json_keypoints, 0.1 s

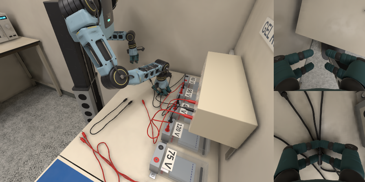R 421 -68 -1, 11 12 -99, 73 -68 0, 0, tips 19 -4 109, 19 6 110, -19 11 108, -19 -9 106. L 225 247 56, 14 -1 -99, -6 -100 0, 24, tips 19 20 109, 19 -20 109, -19 -20 109, -19 20 109. Base. Camera 312 -768 580, -6 78 -63, 100 7 -2
{"right": {"points": [407.4, -82.5, 117.6, 413.6, -60.9, -0.7, 428.2, -74.5, -0.7], "thumb": [18.6, -4.0, 109.4], "index": [18.6, 6.1, 110.3], "middle": [-18.6, 11.0, 107.7], "ring": [-18.6, -8.9, 106.3]}, "left": {"points": [208.3, 248.1, 175.2, 223.4, 224.8, 56.5, 226.0, 268.4, 56.3], "thumb": [18.6, 20.0, 108.9], "index": [18.6, -19.8, 108.8], "middle": [-18.6, -20.4, 109.0], "ring": [-18.6, 20.5, 109.2]}, "base": [0.0, 0.0, 0.000]}

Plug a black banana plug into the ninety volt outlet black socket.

{"right": {"points": [407.2, -82.4, 117.7, 413.5, -60.7, -0.6, 428.1, -74.4, -0.6], "thumb": [18.6, 12.9, 91.5], "index": [18.6, -18.4, 79.9], "middle": [-18.6, -11.0, 83.3], "ring": [-18.6, 11.7, 85.6]}, "left": {"points": [208.3, 248.1, 175.2, 223.4, 224.8, 56.4, 226.0, 268.6, 56.3], "thumb": [18.5, 19.9, 108.8], "index": [18.6, -19.7, 108.9], "middle": [-18.6, -21.1, 109.3], "ring": [-18.6, 20.9, 108.9]}, "base": [0.2, 0.0, 0.001]}
